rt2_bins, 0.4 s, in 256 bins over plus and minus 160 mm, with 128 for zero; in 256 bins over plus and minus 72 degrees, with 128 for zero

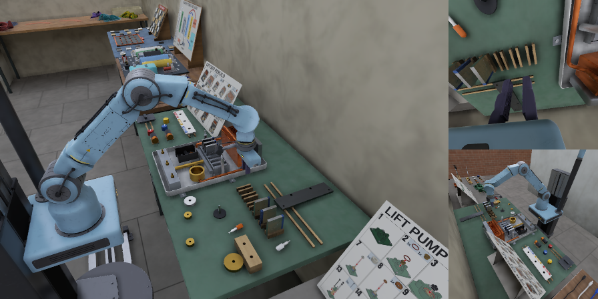R 644 -121 140, 0 1 -100, 1 100 1, 18. Base. Camera 284 -844 772, 30 77 -57, 92 -38 -3

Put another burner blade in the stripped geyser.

0 135 61 112 128 128 128 191 128 128 128
